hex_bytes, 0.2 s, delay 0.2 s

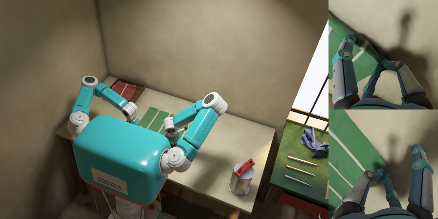R 55 1423 1142, 10 97 23, -35 25 -90, 0, tips 0 -5 124, 76 0 122, 0 4 127, -75 0 122. L -181 1427 1238, 6 99 13, -38 14 -91, 0, tips 0 5 122, 76 0 121, 0 -7 122, -75 0 122. Base. Camera 1460, 0 71 71, 100 0 0

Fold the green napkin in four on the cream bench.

806802806800800800FF28008008008008008008008008008008008007FB80C805800800800FFF800800800800800800800800800800800800800800800
